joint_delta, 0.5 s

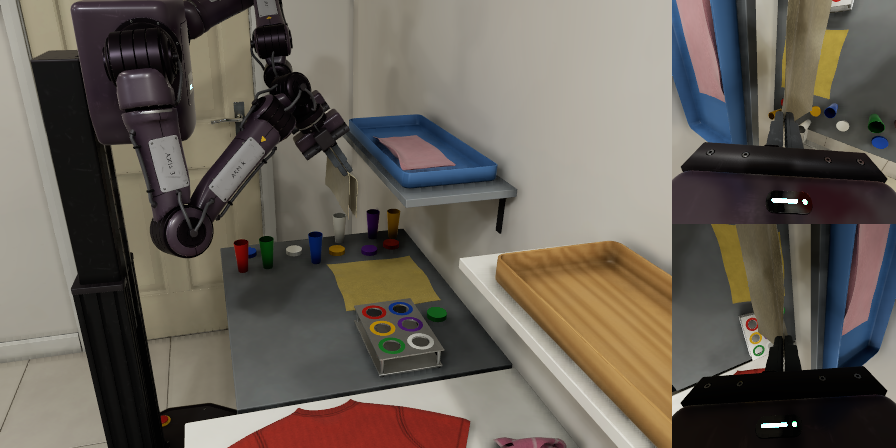R joints 4 15 -28 133 -4 -100 -56, 455 -100 389, 55 1 -84, 84 2 55, 2. L joints 114 30 -116 130 -72 -26 100, 448 106 388, 55 2 -84, -84 -3 -55, 3. Torso joints 930. Base. Camera 224 -1253 797, 16 89 -42, 98 -18 -1

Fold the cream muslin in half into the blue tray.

R613516493554480478535499 L702466481557498534579503 B500500500
